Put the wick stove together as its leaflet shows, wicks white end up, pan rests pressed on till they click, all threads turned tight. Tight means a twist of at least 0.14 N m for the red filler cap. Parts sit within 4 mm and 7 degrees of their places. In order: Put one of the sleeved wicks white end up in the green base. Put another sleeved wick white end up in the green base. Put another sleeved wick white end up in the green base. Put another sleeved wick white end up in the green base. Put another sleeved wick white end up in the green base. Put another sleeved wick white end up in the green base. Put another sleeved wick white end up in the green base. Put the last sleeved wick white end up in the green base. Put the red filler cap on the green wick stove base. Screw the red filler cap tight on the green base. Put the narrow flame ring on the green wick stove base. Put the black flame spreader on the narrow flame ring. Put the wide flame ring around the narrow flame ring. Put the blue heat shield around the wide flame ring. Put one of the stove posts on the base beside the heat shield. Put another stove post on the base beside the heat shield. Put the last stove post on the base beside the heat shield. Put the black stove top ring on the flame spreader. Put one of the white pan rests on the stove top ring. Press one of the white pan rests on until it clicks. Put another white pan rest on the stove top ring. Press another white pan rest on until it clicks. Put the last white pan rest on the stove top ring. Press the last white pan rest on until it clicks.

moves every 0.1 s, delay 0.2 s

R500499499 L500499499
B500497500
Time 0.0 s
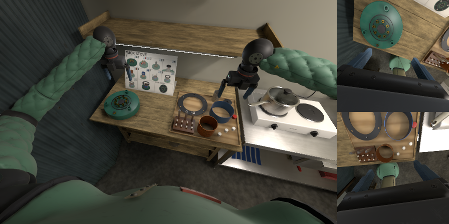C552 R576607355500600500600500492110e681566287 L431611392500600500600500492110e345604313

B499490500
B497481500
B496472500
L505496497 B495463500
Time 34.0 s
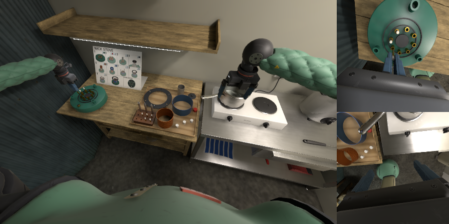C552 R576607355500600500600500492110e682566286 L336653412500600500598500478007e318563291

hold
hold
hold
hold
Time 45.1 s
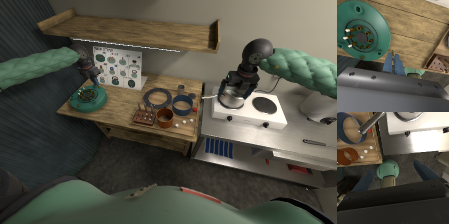C552 R576607355500600500600500492110e681566287 L370638416501600500598499478007e322562300

L453507523e509505514
L456516521e511509517
L466527516e512512517
L479534510
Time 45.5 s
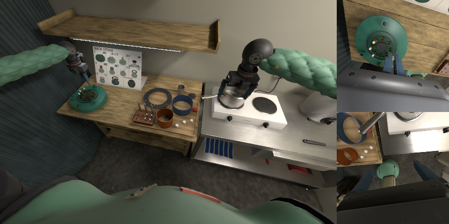C552 R576607355500600500600500492110e681566287 L350643426501600500598499478007e324562303

L491529504
L499518500
L501507498
hold
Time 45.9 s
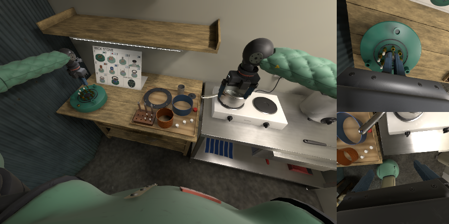C552 R576606354500600500600500492110e682566286 L346654428500600500598500478007e326567305

L501498499
hold
hold
hold
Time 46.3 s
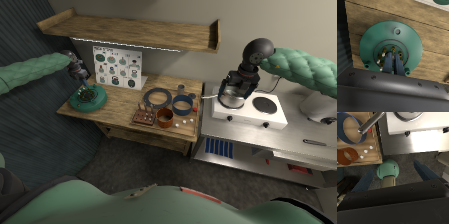C552 R576606355500600500600500492110e681566286 L346654428500600500598500478007e326567306

L502497499
L503497498
hold
hold
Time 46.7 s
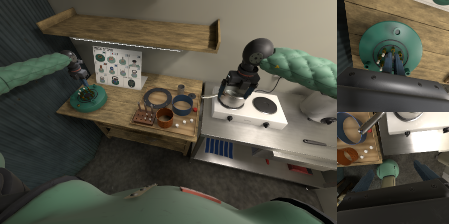C552 R576606355500600500600500492110e681566286 L347654428500600500598500478007e326567305

hold
L500499499
L500501498
L501504498
L501506499
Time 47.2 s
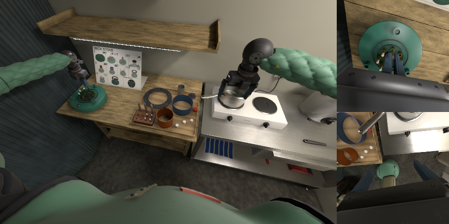C552 R576606355500600500600500492110e681566286 L346655427500600500598500478007e326567305

L501508499
L501510498
L501509498
L501507499
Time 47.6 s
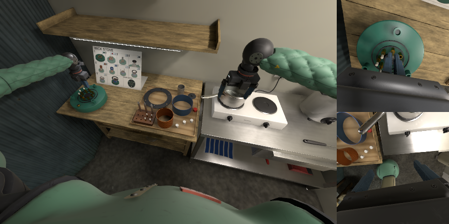C552 R576606355500600500600500492110e681566286 L346660427500600500598500478007e327569306

hold
hold
L501498499
hold
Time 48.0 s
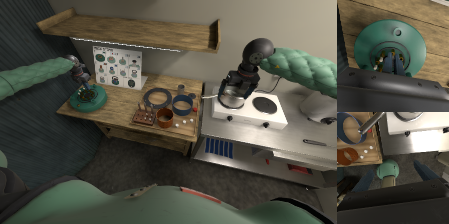C552 R576606355500600500600500492110e681566286 L346662427500600500598500478007e327570306

L501498499500500500511
hold
hold
hold
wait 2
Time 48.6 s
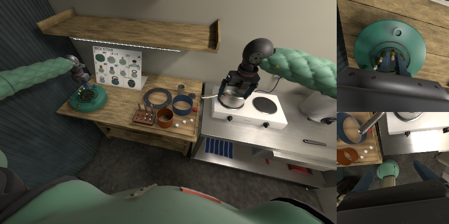C552 R576606355500600500600500492110e681566286 L346662427500600500598500478018e327570306

hold
hold
hold
L501492499501500500503
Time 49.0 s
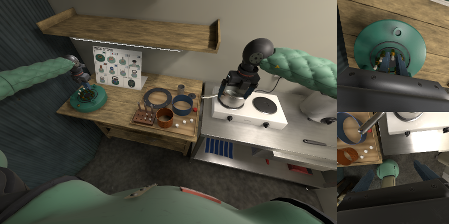C552 R576606355500600500600500492110e681566286 L346662427500600500598500478018e327570306

L502483498
L507471495
L514463491e498488501
L525464485
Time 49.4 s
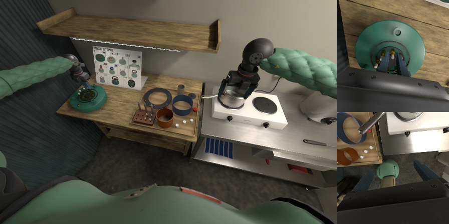C552 R576606354500600500600500492110e681566286 L348656427500600501598500478021e326568304

L537471479
L544485475
L547495474
L548504473499500500500
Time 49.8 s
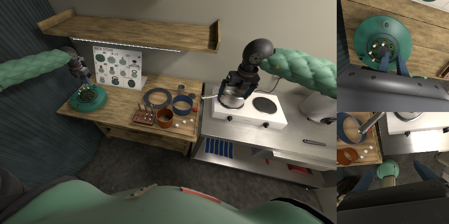C552 R576607355500600500600500492110e681566286 L359645421500600501598500478021e322563300

L547508474e504504506
L548510473e505504508
L547509473
L546509473
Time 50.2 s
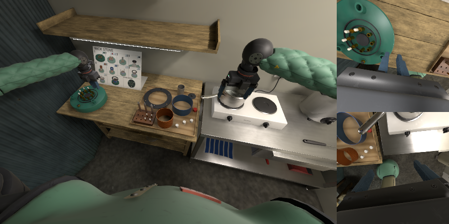C552 R576607355500600500600500492110e681566287 L379647410500600501598501478021e322564299

L547509474
L548510474
L548510474
L546509474e512511516
